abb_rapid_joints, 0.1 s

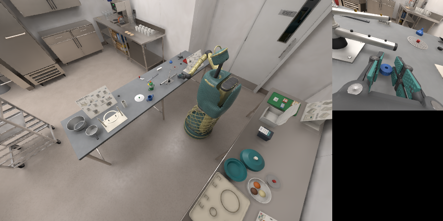R joints 99 38 58 132 14 83 114, 695 -76 878, 88 1 -47, 1 -100 -1, 31. Torso joints 599. Base. Camera -379 1156 2145, 44 -37 -82, -67 -75 -2
MoveAbsJ [98.5,37.6,58.2,132.3,14.4,83.0,113.9], vmax, fine, tool0;
g_MoveTo 30.6;
Set_torso [599.4];
Set_base [0.0,0.0,0.0];

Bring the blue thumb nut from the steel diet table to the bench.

MoveAbsJ [97.0,37.2,57.4,131.5,12.4,83.1,114.7], vmax, fine, tool0;
g_MoveTo 19.9;
Set_base [-0.1,0.0,0.0];
